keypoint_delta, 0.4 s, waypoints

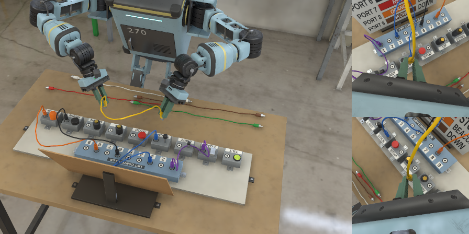R -246 1074 1148, 37 86 -36, -67 -3 -74, 13. L -5 1050 1068, -38 86 -35, -59 7 80, 13. Base. Camera 1234, 3 71 71, 100 -4 0

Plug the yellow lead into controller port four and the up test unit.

R502550477513480472528482492 L449564432483480474471484496 B500500500
